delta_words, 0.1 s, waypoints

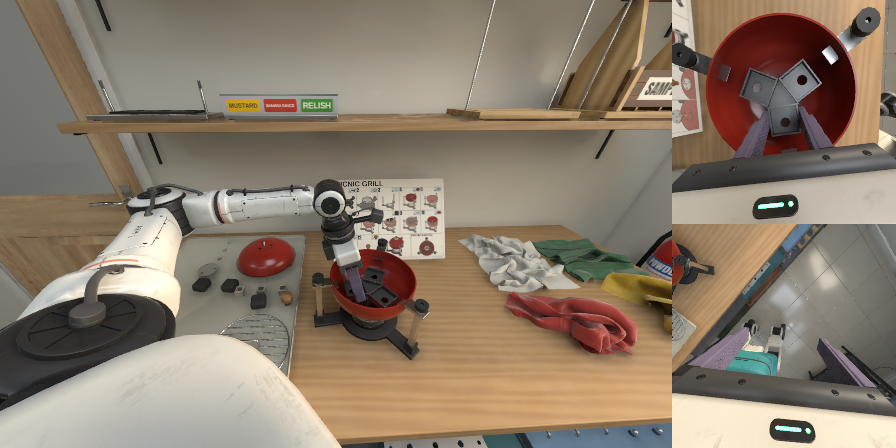R 308 130 -43, 0 100 0, 64 0 -77, 128. L 53 424 414, 26 97 4, 16 0 -99, 53. Base. Head 50 30. Camera 1388, 0 50 87, 100 0 0

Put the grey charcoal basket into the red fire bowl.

R near 1 L down 4 near 2 tipaway 0 close 12 B501500500 E497500
